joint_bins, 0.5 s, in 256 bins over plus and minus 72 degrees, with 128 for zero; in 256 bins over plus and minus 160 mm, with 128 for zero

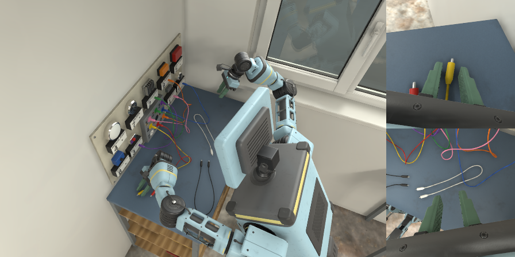R joints 152 76 -79 103 109 -100 -3, 466 -409 298, 36 25 -90, 58 -81 1, 28. L joints 125 2 -109 63 63 -101 126, 653 134 16, 30 65 -70, 91 -42 -1, 28. Torso joints 311. Base. Camera 177 586 1279, 25 -57 -78, -91 -42 1

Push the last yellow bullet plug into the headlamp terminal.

128 128 128 128 128 128 128 64 128 128 128 128 128 128 128 0 128 128 128 128
